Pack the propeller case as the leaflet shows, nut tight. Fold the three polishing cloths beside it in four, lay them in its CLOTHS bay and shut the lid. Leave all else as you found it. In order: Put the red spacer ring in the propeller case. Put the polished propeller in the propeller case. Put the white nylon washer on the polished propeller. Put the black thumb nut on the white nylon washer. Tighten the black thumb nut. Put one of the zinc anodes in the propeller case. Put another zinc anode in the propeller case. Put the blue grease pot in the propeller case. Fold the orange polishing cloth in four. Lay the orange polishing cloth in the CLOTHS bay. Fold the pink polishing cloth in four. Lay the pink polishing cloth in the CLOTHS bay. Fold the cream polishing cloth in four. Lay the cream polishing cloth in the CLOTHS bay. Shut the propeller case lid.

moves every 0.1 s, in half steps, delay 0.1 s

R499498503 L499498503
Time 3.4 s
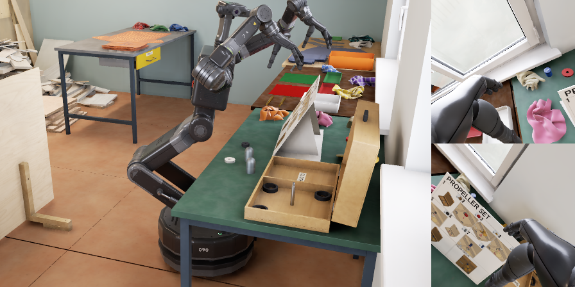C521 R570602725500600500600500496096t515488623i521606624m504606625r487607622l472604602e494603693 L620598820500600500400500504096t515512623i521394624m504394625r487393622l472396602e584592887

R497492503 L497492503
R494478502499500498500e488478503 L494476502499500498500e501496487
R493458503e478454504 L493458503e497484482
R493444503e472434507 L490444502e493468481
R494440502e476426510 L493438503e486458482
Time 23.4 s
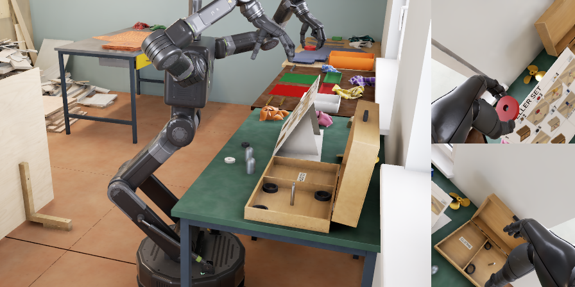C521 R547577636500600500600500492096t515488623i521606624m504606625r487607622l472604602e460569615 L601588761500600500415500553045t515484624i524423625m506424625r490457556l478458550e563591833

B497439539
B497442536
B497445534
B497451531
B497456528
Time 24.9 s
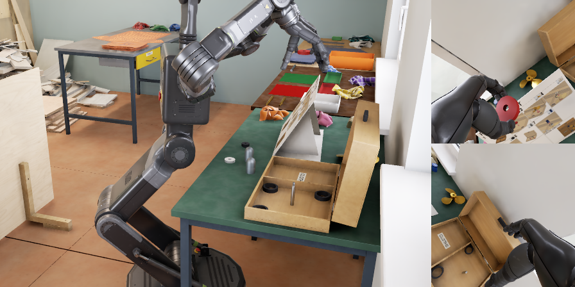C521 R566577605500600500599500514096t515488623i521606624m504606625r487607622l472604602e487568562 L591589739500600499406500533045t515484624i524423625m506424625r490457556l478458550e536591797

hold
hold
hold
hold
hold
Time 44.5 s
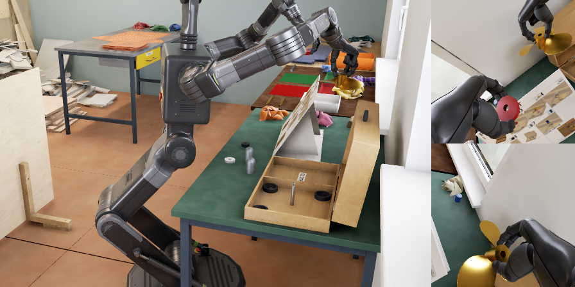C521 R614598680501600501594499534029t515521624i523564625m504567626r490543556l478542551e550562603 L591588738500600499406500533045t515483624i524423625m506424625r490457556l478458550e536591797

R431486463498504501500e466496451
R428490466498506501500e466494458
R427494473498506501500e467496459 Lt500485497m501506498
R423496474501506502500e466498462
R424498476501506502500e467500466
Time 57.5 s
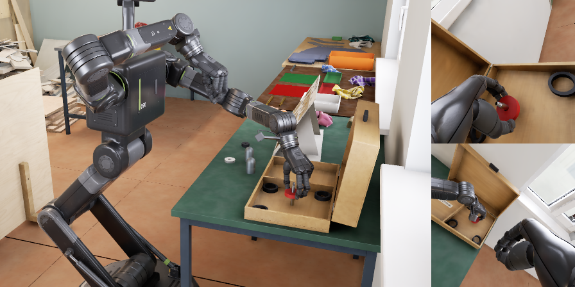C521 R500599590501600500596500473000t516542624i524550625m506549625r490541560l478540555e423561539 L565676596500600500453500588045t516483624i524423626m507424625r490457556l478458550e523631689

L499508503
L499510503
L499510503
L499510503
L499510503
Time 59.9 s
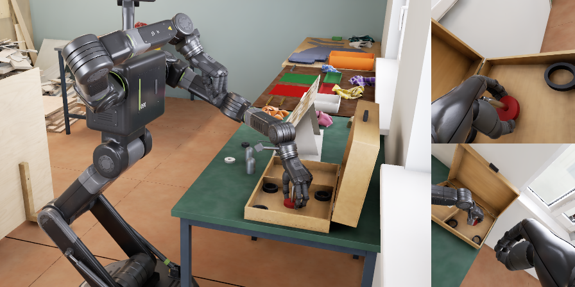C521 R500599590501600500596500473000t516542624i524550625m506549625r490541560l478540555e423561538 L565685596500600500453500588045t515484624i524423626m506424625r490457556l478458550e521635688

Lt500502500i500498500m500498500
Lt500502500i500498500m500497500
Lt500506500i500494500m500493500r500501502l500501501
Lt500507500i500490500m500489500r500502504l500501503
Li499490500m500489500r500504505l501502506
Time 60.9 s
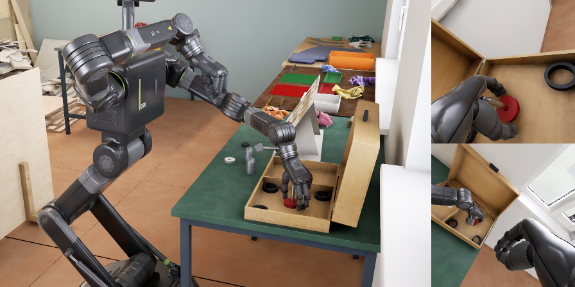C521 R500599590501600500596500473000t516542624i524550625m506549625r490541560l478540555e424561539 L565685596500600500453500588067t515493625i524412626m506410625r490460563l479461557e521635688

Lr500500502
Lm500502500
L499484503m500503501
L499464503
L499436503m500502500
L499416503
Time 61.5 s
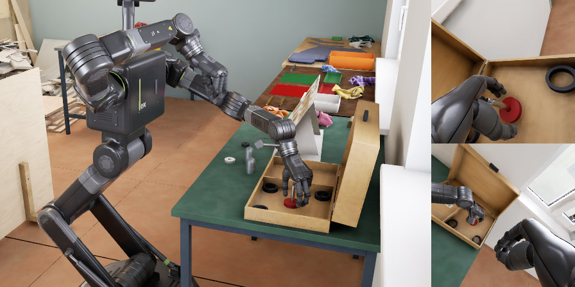C521 R500599590500600500596500473000t516542624i524550625m506549625r490541560l478540555e423561538 L565681596500600500453500588065t515493625i524414626m506412626r490460566l479461559e521634689

L498404505
L495402510500498500500
L489410521500496500500
L486418536500494500500
L481426550500494500500e519474548
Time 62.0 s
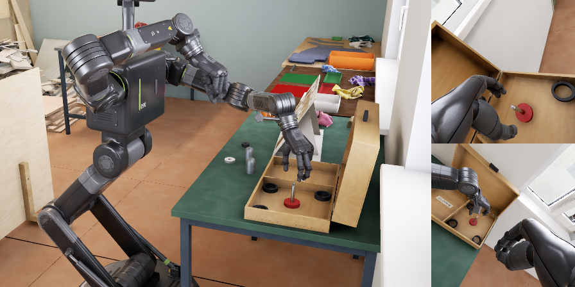C521 R500599590501600500596500473000t516542624i524550625m506549625r490541560l478540555e423561538 L564659599500600500451500587064t515493625i524414626m506413625r490460566l479461559e525625692

L477432563500492500500e519476559
L472436571500490500500
L471440574501488502500
L471440574501488502500
L471440574501488502500
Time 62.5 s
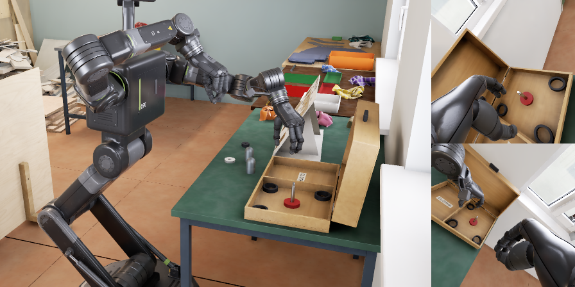C521 R500599591500600500596500473000t516542624i524550625m506549625r490541560l478540555e423561538 L558642615501600500444501583064t515493625i524414626m506413625r490460566l479461559e530621706

L469442575501488502500
L468442577501486502500
L469446579500484500500
L467450580500482500500
L465452580501480502500
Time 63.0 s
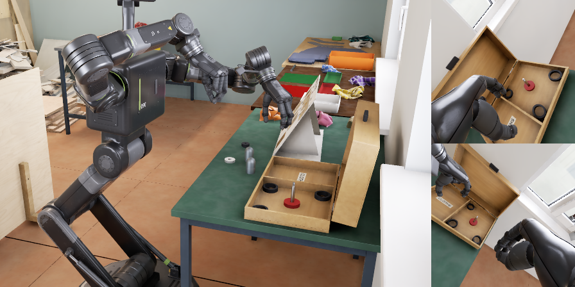C521 R500599590501600500596500473000t516542624i524550625m506549625r490541560l478540555e423561538 L551629633501600499434501575064t515493625i524414626m506413625r490460566l479461559e530616721

L465454580501478502500
L465454580501478502500
L463454581501478502500
L464454579503480501500e489458558
L468460571503480501500e486448562
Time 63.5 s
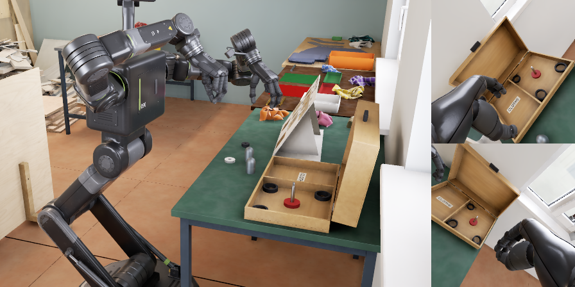C521 R500599591500600500596500473000t516542624i524550625m506549625r490541560l478540555e423561538 L542617653501600499421501561064t515493625i524414626m506413625r490460566l479461559e529611735

L475466557501484502500e484450552
L479474545501488502500e485460543
L487484527501494502500e489470526
L494492513
hold
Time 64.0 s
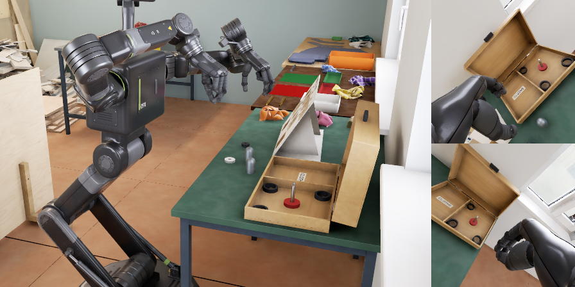C521 R500599591500600500596500473000t516542624i524550625m506549625r490541560l478540555e424561538 L537611665500600500415501553064t515493625i524414626m506413625r490460566l479461559e525601747

hold
hold
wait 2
L499500498
hold
hold
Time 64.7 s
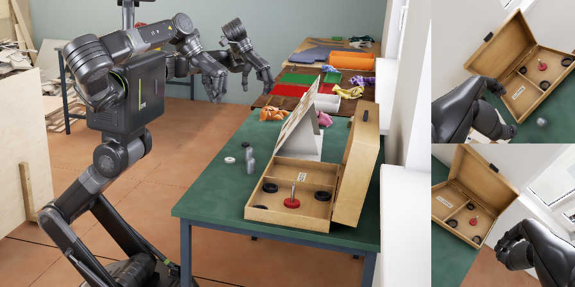C521 R500599591501600500596499473000t516542624i524550625m506549625r490541560l478540555e423561538 L537611665500600500415500553064t515493625i524414626m506413625r490460566l479461559e525600747

hold
hold
B495497501
B488491503
B479485506
B471479508
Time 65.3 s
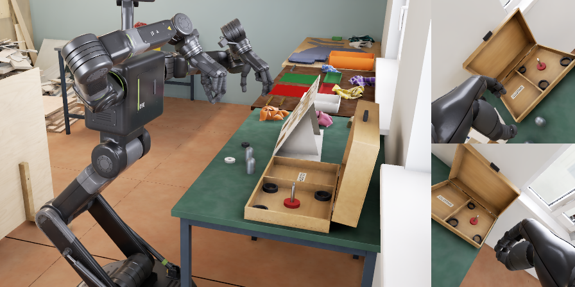C521 R498599591500600500596500474000t516542624i524550625m506549625r490541560l478540555e421561538 L535612665499600500415500552064t515493625i524414626m506413625r490460566l479461559e522600747

B463474509
B456470511
B451466513
L500500500500498500500 B448463514
B445460514
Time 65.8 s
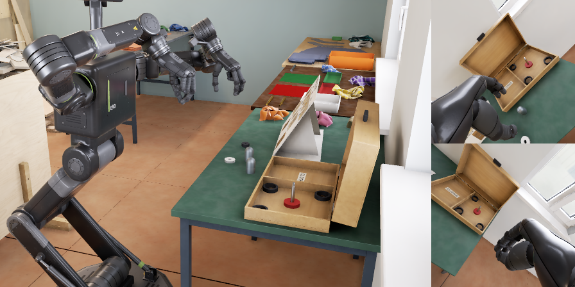C521 R474599587500600500597499477000t516542624i524550625m506549625r490541560l478540555e402561532 L508611662500600500413500549064t515493625i524414626m506413625r490460566l479461559e496600744

B442459515
B442459515
L496496500 B443460515
B444460515
B448463514
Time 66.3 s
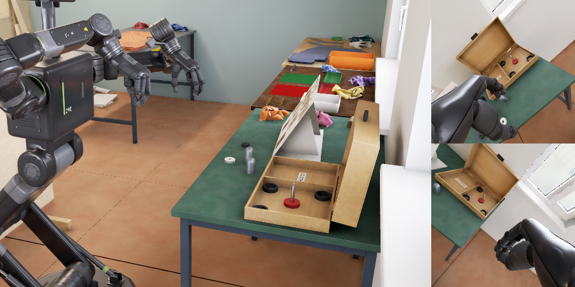C521 R443599579501600500598499483000t516542624i524550625m506549625r490541560l478540555e375561521 L473611656500600500410500544064t515493625i524414626m506413625r490460566l479461559e456600738

B453467512
B459471510
B465475509
B473480507
B480486505
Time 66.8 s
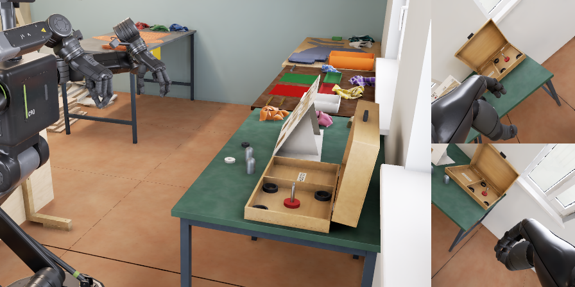C521 R420599573501600500599499487000t516542624i524550625m506549625r490541560l478540555e353561511 L446611651500600500408500540064t515493625i524414626m506413625r490460566l479461559e425600731

B489493503
hold
hold
hold
hold
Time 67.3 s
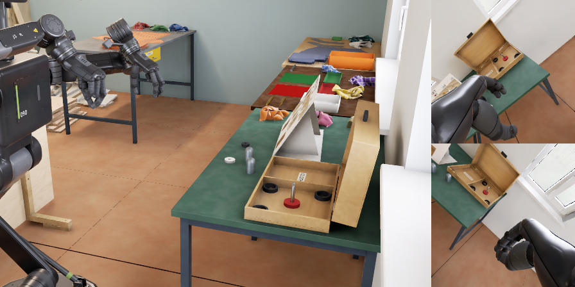C521 R417599572500600500599500487000t516542624i524550625m506549625r490541560l478540555e348561509 L443611651500600500408500539064t515493625i524414626m506413625r490460566l479461559e418600730

hold
hold
hold
hold
hold
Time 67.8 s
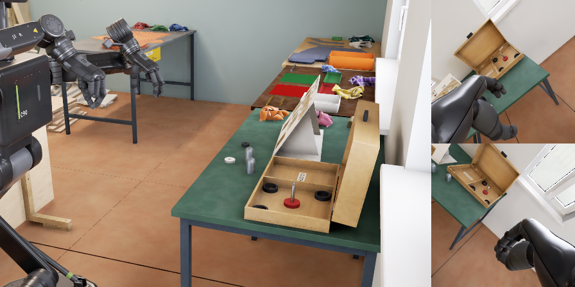C521 R416599572501600500599499487000t516542624i524550625m506549625r490541560l478540555e348561509 L442611650500600500408500539064t515493625i524414626m506413625r490460566l479461559e418600730

R500500500 L500500500
R500506500e509518496 L498506501e503512497
R500516500e519538493 L498516501e507526495
R500528500e524554490 L500528500e510540494
R500536500e525560492 L502536499e514548492
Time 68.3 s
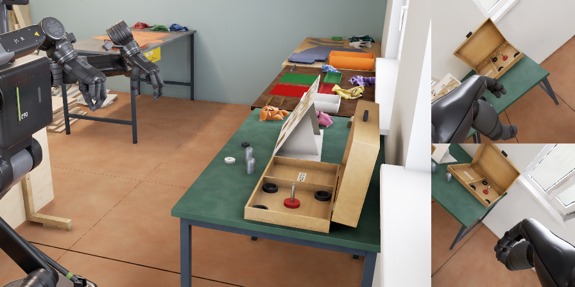C521 R417601572501600500599500487000t516542624i524550625m506549625r490541560l478540555e350565508 L442614651500600500408500539064t515493625i524414626m506413625r490460566l479461559e419603730

R500544500e527570492 L502544499e516556492
R500550500501500502500e529574491 L500550500501500502500e516562492
R500554500e529572491 L500554500e515560494
R500552500e525566492 L500552500e514558497
R500548500e523562493 L498548501e516554496
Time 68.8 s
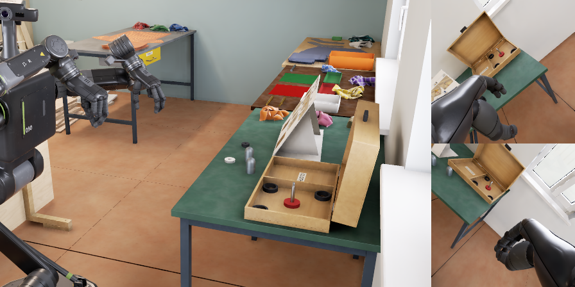C521 R417614572500600501599500487000t516542624i524550625m506549625r490541560l478540555e357582506 L443626650499600500408499539064t515493625i524414626m506413625r490460566l479461559e422617728

R500544500e524560495 L498544501e517552493
R498540501e522556496 L498540501e517550493
R498540501e522552496 L500538500e517548493
R498538501e520550496 L498538501e517544493
R498540501e523552497 L498540501e519546495
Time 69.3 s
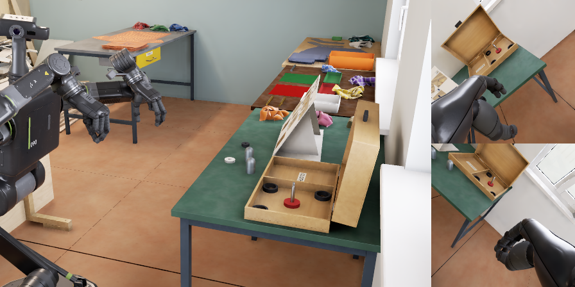C521 R418625572500600500599500487000t516542624i524550625m506549625r490541560l478540555e362597505 L443638650499600500408499539064t515493625i524414626m506413625r490460566l479461559e426630727

R498542501501500502500e526558496 L498544501e521552494
R500542500e526558496 L500542500501500502500e522552491
R500542500e526554496 L500542500e522550491
R498540501e525554497 L498540501e522548491
R499542503e527556498 L498544501e523550493
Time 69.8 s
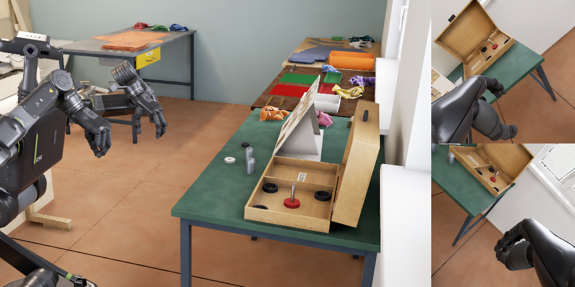C521 R418636572499600501599501487000t516542624i524550625m506549625r490541560l478540555e368611503 L444649650498600500408498539064t515493625i524414626m506413625r490460566l479461559e431642725

R498542501e529556497 L498540501e525548492
R498546501e531560496 L498544501e524546495
R498544501e532558498 L497544499e521540498
R498542501e532556498 L498542501e520536501
R498540501e530552499 L498540501e520534501
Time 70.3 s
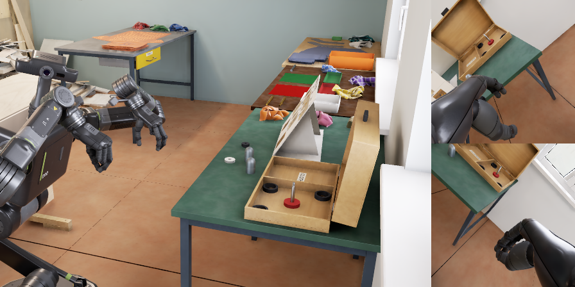C521 R418648572499600501599501487000t516542624i524550625m506549625r490541560l478540555e375625502 L444660650498600500408498539064t515493625i524414626m506413625r490460566l479461559e437654724

R498538501e532552500 L498538501e520534501
R498536501e532550500 L498538501e518530502
R496536501e532550500 L498536501e518530502
R496536501e530548501 L496536501e520530501
R496536501e533550502 L498534501e520530501
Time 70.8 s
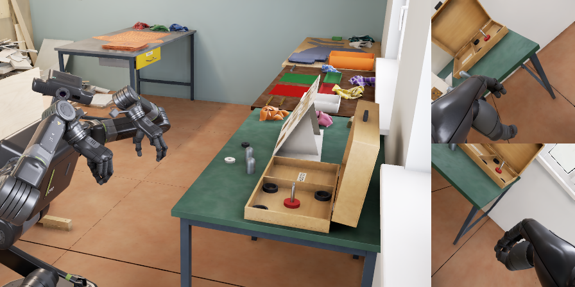C521 R418658572499600501599501487000t516542624i524550625m506549625r490541560l478540555e382638502 L444670650498600500408498539064t515493625i524414626m506413625r490460566l479461559e441662724

R496538501e536552503 L496536501e520530501
R496536501e536552505 L496536501e519530499
R496532501e536548505 L496532500499500498500e520530496
R494524502499500498500e530538505 L496524500e519526495
R494514500e519526505 L494512500e517516493
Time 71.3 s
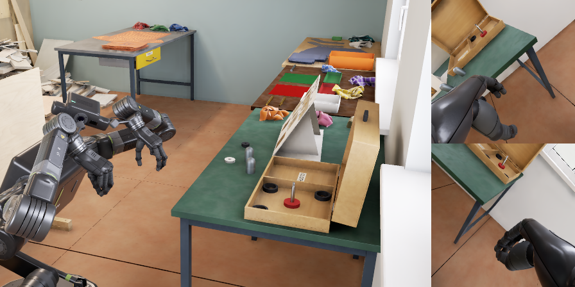C521 R418667572499600501599501487000t516542624i524550625m506549625r490541560l478540555e391650503 L443679650499600500408499539064t515493625i524414626m506413625r490460566l479461559e446669724

R492504501499500498500e505512502 L493504503499500498500
L494498502
hold
hold
hold
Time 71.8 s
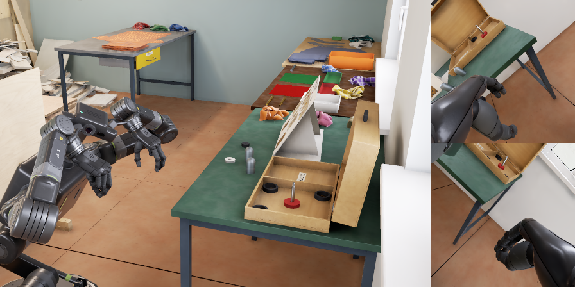C521 R416667572501600500599499487000t516542624i524550625m506549625r490541560l478540555e392652504 L442680651501600499408501539064t515493625i524414626m506413625r490460566l479461559e448670723

R500502500
B500501500
B499509500
B498522500
B498531500
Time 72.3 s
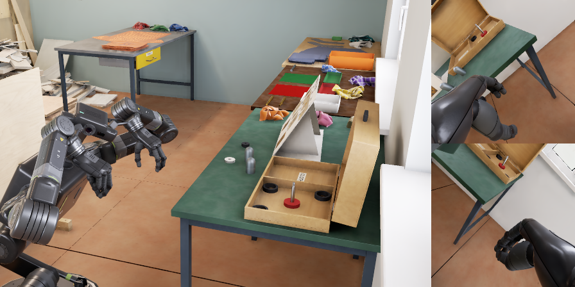C521 R417668573501600501599500487000t516542624i524550625m506549625r490541560l478540555e393653505 L442680652500600500408500539064t515493625i524414626m506413625r490460566l479461559e448670724

B498529500
hold
hold
hold
hold
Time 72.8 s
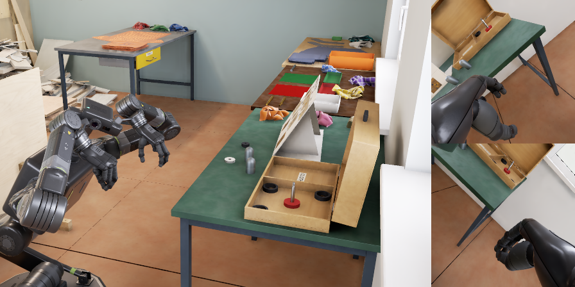C521 R418668583500600500599500487000t516542624i524550625m506549625r490541560l478540555e394653515 L444680662500600499408500539064t515493625i524414626m506413625r490460566l479461559e450670734

hold
hold
hold
hold
hold
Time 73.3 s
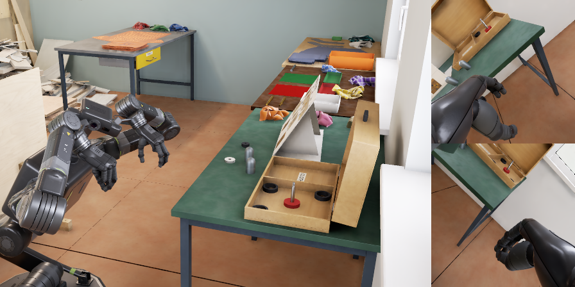C521 R418668583500600500599500487000t516542624i524550625m506549625r490541560l478540555e394653515 L444680662500600500408500539064t515493625i524414626m506413625r490460566l479461559e450670734

R498498501t500497501i500506502m500497497 L498498501
Rt500482503i500524504m499490484r500500501
Rt499460502i496542502m499488467r500500502l501500501
Rt500455500i493545498m500495457r500501503l501499503
Rt501465497m501504467r500501503l500499504
Ri494517495r500500502l500499503
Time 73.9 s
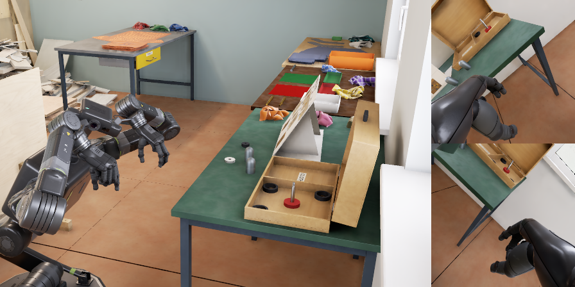C521 R418668583500600500599500487039t515508627i521588628m505537592r490541562l479540556e394653515 L444680662500600500408500539064t515493625i524414626m506413625r490460566l479461559e450670734

Rt500491497r500500502
Rt499496499m500501498r500499501l500500501
Rt499497499r500499501
Rr500499501
hold
hold
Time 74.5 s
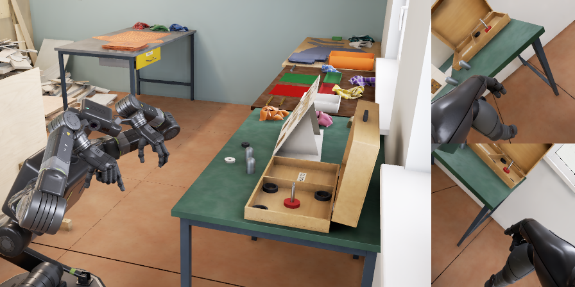C521 R418668583500600500599500487069t515488623i515601625m506543574r490540566l478539559e394653515 L444680662500600500408500539064t515493625i524414626m506413625r490460566l479461559e450670734

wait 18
R505510481500504500500t500506501i500499500e477514481
R514522458500510500500t500512501i500494500e457526468
R522534431500514500500t500516501i500490500e432542454
R528540418500518500500t500514500e424552450
R532546408500520500500t499506500i499491499e427560458
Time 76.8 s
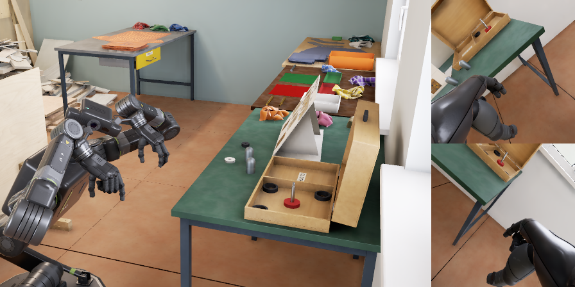C521 R422673574500600500598500480051t516501624i515592626m506543574r490540566l478539559e386657509 L444681662500600500408500539064t515493625i524414626m506413625r490460566l479461559e450670734

R533548410500520500500t499506500i499496500e434562464
R532552412500520500500i500495500
R530556417497520499500t501512500i501493500m500500499r500500499l501500499
R524566426497518499500t500501500i500498500m501500500r500500501l501500500
R522576435499518498500t500499500
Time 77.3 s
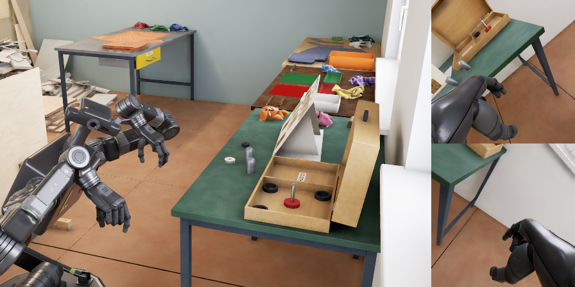C521 R430687552499600500593501464036t515513624i515583625m506543574r490540565l479539559e369671501 L444680662500600500408500539064t515493625i524414626m506413625r490460566l479461559e450670734

R518584443499516498500r500500501
R518590448499516498500i500501500
R518592452499516498500m499500500
R517594455499516498500
R517594455499516498500
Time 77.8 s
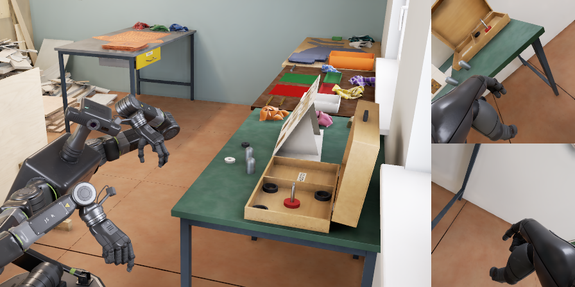C521 R434707539500600501588501453040t515509624i515584625m507543574r490540566l479539559e356681499 L444680662500600500408500539064t515493625i524414626m506413625r490460566l479461559e450670734

R515594455499516498500
R509596458500516500500
R504596460500518500500
R491596467499520498500
R479596474497522499500
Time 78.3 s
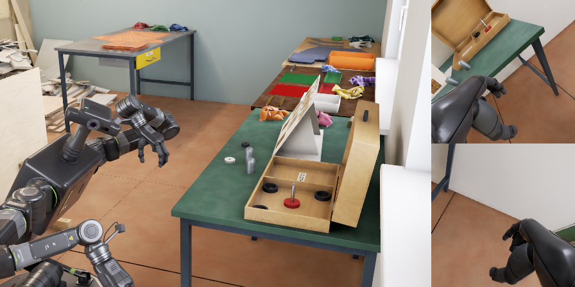C521 R437734526499600501579501439040t515509624i515584625m506543574r490540566l479539559e350685499 L444680661500600500408500539064t515493625i524414626m506413625r490460566l479461559e450670734

R468596478497522499500
R463596482499524498500
R459598484500524500500
R459598484500524500500
R459596484500524500500
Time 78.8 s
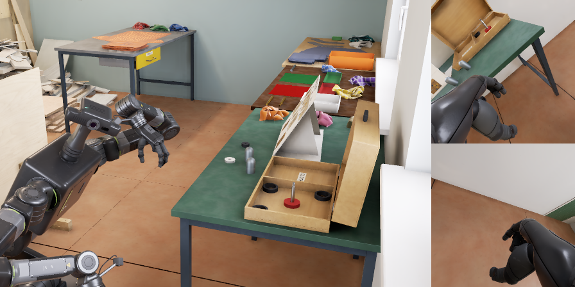C521 R429759521500600500566500425040t515509624i515584625m506543574r490540566l479539559e347688500 L444680661500600500408500539064t515493625i524414626m506413625r490460566l479461559e450670734

R457596485499524498500
R455594485499524498500
R451594489500524500500
R445588498500524500500e528526500
R437582503498524501500
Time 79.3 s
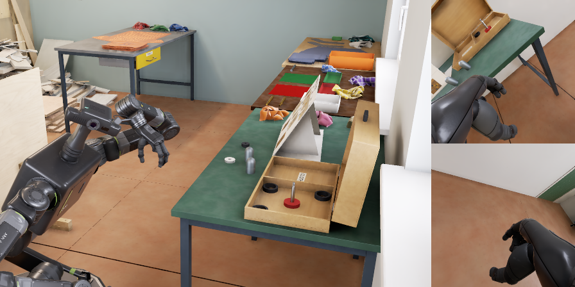C521 R418784517500600501549501413040t515509624i515584625m506543574r490540566l479539559e350693500 L444680661500600500408500539064t515493625i524414626m506413625r490460566l479461559e450670734

R431572510498524501500
R422572516500526500500
R419570519500526500500
R419570519500524500500
R420570521500524500500
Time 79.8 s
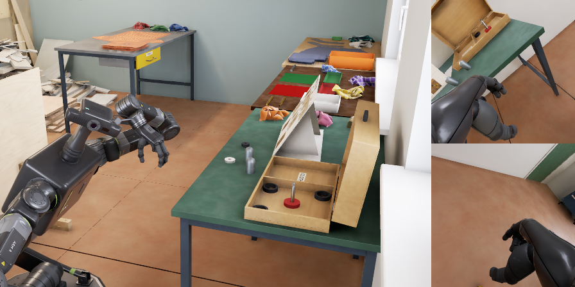C521 R400803521500600500529500404040t515509624i515584625m506543574r490540566l479539559e355700500 L444680661500600500408500539064t515493625i524414626m506413625r490460566l479461559e450670734

R420570521498524501500
R420570521498524501500
R420570521500522500500
R423570524500520500500e494562524
R426570529500518500500e478566530
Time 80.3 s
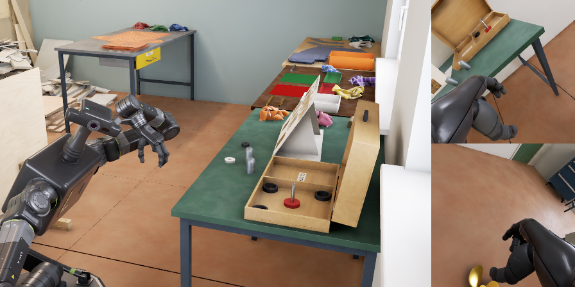C521 R380821526500600500509500400040t515509624i515584625m506543574r490540566l479539559e358713504 L444680661500600500408500539064t515493625i524414626m506413625r490460566l479461559e450670734

R426572531500516500500e465570536
R429574532500514500500e460568540
R435570532500512500500e454564542
R443560529500510500500e450554541
R453546523501508502500e454540535
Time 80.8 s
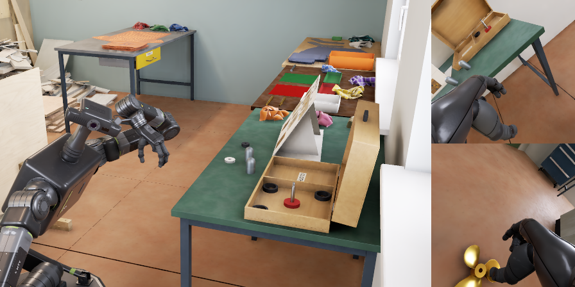C521 R362840534500600500496500400040t515509624i515584625m506543574r490540566l479539559e350730513 L444680662500600500408500539064t515493625i524414626m506413625r490460566l479461559e450670734

R467532515e466528528
R482516509500502500500
R493506503
hold
hold
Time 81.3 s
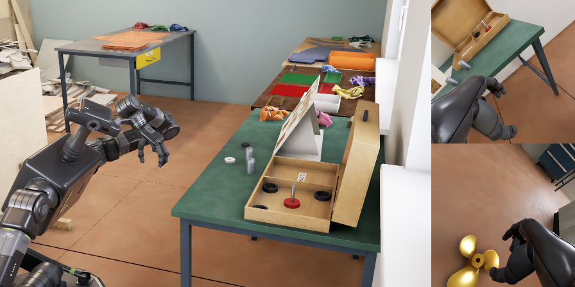C521 R356846536500600500493500400040t515509624i515584625m506543574r490540566l479539559e342736519 L444680662500600500408500539064t515493625i524414626m506413625r490460566l479461559e450670734

hold
hold
hold
R504496499
hold
R504498499
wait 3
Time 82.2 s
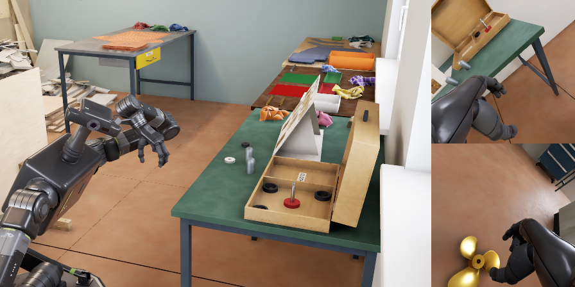C521 R357846536500600500493500400040t515509624i515584625m506543574r490540566l479539559e343736519 L444680662500600500408500539064t515493625i524414626m506413625r490460566l479461559e450671734

R498510501e493508509
R499524503e484518519
R499540503e481528529
R499548503e482534537
R498554501e485536543
R499554503e485536545
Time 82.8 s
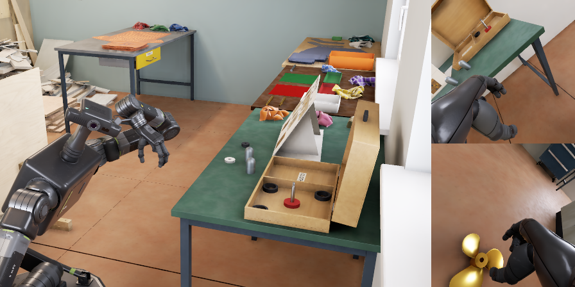C521 R357853536500600500493500400040t515509624i515584625m506543574r490540566l479539559e339741524 L444680662500600500408500539064t515493625i524414626m506413625r490460566l479461559e450671734

R499554503e489538547
R499552503e491536549
R498550501e492534550
R496544501e493532548
R498534501e496526538
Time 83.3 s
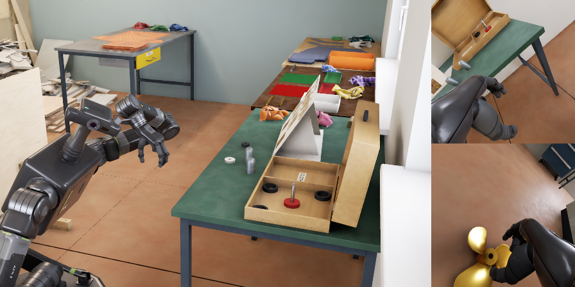C521 R357868537500600500493500400040t515509624i515584625m506543574r490540566l479539559e337750536 L444680662500600500408500539064t515493625i524414626m506413625r490460566l479461559e450670734

R501524502e498518529
hold
hold
R499498498
hold
